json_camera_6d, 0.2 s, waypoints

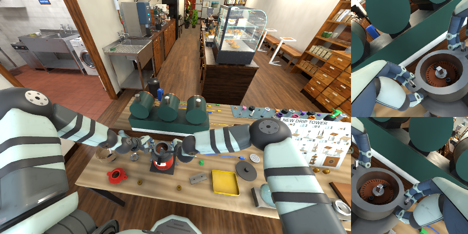R -20 183 662, -34 63 70, 13 -70 70, 15, tips 13 25 104, 21 53 105, 6 51 104, -8 34 50. L -134 172 672, 33 70 63, -13 70 -70, 15, tips 13 -25 104, 21 -53 106, 5 -51 104, -8 -34 50. Base. Head 10 45. Camera 1563, 0 -71 -71
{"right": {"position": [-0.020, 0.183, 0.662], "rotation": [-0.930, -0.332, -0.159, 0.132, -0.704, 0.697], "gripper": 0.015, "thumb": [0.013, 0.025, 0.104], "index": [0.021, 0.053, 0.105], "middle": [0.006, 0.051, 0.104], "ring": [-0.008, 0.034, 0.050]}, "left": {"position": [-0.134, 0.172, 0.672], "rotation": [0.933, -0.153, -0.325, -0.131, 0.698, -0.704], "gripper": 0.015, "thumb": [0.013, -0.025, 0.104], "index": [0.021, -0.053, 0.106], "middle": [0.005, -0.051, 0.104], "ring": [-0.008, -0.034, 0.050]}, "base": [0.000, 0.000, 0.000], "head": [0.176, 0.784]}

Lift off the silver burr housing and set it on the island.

{"right": {"position": [-0.020, 0.171, 0.649], "rotation": [-0.930, -0.332, -0.161, 0.131, -0.705, 0.697], "gripper": 0.000, "thumb": [0.015, 0.043, 0.097], "index": [0.018, 0.042, 0.101], "middle": [0.005, 0.044, 0.101], "ring": [-0.009, 0.035, 0.048]}, "left": {"position": [-0.134, 0.161, 0.659], "rotation": [0.933, -0.151, -0.327, -0.133, 0.698, -0.703], "gripper": 0.000, "thumb": [0.014, -0.044, 0.098], "index": [0.018, -0.040, 0.102], "middle": [0.005, -0.044, 0.102], "ring": [-0.008, -0.034, 0.048]}, "base": [0.000, 0.000, 0.000], "head": [0.176, 0.784]}
